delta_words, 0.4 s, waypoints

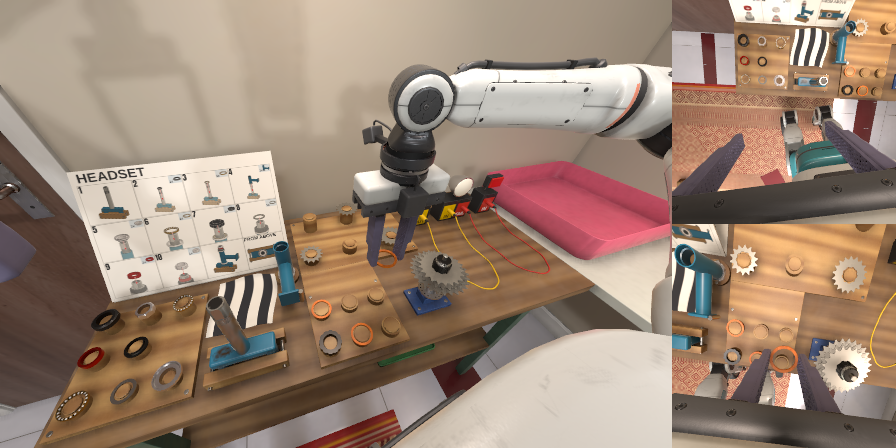R 93 313 288, 0 100 0, 96 0 29, 43. L -244 90 52, 0 100 0, 89 0 46, 128. Base. Camera 474, 0 64 77, 100 0 0

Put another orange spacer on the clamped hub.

R right 111 up 12 away 14 tipaway 0 close 8 L right 0 tipaway 0 B500500500
